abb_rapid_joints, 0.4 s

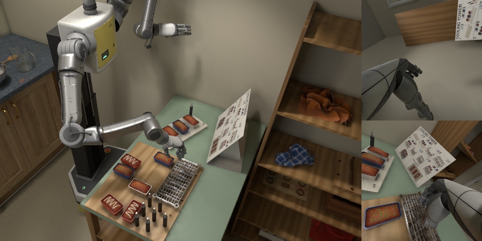R joints 16 49 -24 109 51 -62 2, 605 -329 146, 0 0 -100, 84 55 0, 31, tips 15 27 134, 24 74 135, 6 75 135, -11 75 131. L joints 144 24 -128 139 -107 101 -73, 456 230 515, 31 88 -37, -92 18 -36, 104, tips 9 10 133, 25 -112 135, 6 -113 135, -11 -113 131. Torso joints 930. Camera 836 -1297 1245, -16 74 -66, 96 27 7
T_ROB_R: MoveAbsJ [16.5,49.2,-23.7,108.7,51.3,-61.7,1.9], vmax, fine, tool0;
T_ROB_R: g_MoveTo 31.5;
T_ROB_R: Set_thumb [14.7,26.9,133.8];
T_ROB_R: Set_index [24.5,74.4,135.5];
T_ROB_R: Set_middle [6.4,74.8,135.1];
T_ROB_R: Set_ring [-11.5,75.1,131.2];
T_ROB_L: MoveAbsJ [143.9,24.1,-128.2,139.2,-107.1,101.0,-72.7], vmax, fine, tool0;
T_ROB_L: g_MoveTo 103.7;
T_ROB_L: Set_thumb [8.8,9.9,133.1];
T_ROB_L: Set_index [24.9,-112.5,134.8];
T_ROB_L: Set_middle [6.5,-112.5,135.3];
T_ROB_L: Set_ring [-11.4,-113.3,131.3];
Set_torso [929.8];

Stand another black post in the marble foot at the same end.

T_ROB_R: MoveAbsJ [12.3,53.0,-17.4,102.6,51.9,-57.8,4.0], vmax, fine, tool0;
T_ROB_R: g_MoveTo 31.8;
T_ROB_R: Set_thumb [14.8,26.7,133.8];
T_ROB_R: Set_index [24.5,74.5,135.5];
T_ROB_R: Set_middle [6.4,74.9,135.1];
T_ROB_R: Set_ring [-11.5,75.2,131.2];
